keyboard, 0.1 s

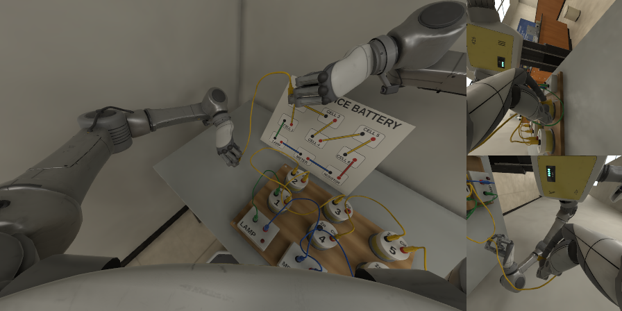R 138 237 351, -68 53 51, -61 0 -80, 0, tips 18 41 122, 19 62 124, 7 48 69, -11 47 61. L 20 510 342, 59 75 -30, 21 21 95, 0, tips 18 -39 122, 19 -61 123, 7 -48 68, -11 -45 61. Base. Camera 617, 0 81 59, 100 0 0

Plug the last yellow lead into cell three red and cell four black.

R> d6 f1 s4 thumb -1 0 0 ring 0 0 -1 L> d2 r22 i1 e1 l1
